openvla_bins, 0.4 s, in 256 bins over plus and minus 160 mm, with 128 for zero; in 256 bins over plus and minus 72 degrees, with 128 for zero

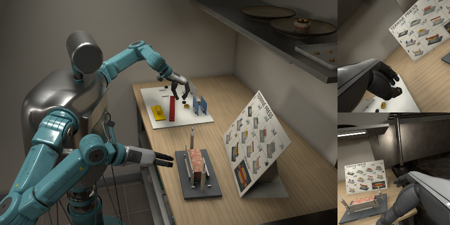R -50 145 1003, 29 21 94, 93 18 -32, 96, tips 15 -12 123, 24 105 124, 6 106 125. L 59 -77 1539, 6 86 51, -98 15 -14, 16, tips 15 -31 124, 24 -62 125, 6 -62 126. Base. Camera 893, 0 -87 -50

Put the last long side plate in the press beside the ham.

128 128 128 128 128 128 255 128 128 128 128 128 128 128 128 128 135 91 196 128 127 129 43 128 128 128 128 128 128 128 128 128 128 128 128
